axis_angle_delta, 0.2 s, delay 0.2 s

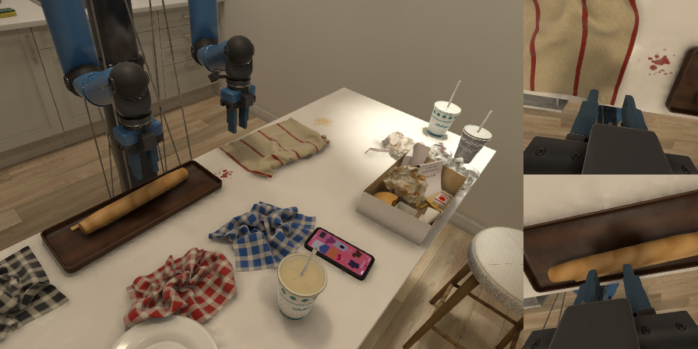R 431 -246 1029, 5 0 -100, -1 -100 0, 34. L 425 72 1028, 5 -1 -100, -1 -100 1, 34. Base. Camera 1045 -562 1560, -49 61 -63, 73 68 9

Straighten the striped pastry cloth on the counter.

right position: 0.1 7.7 0.1; rotation: 0.99 -0.09 0.13 0.4
left position: 0.0 6.3 0.1; rotation: 0.98 -0.06 0.20 0.3
base: 0.0 0.0 0.0
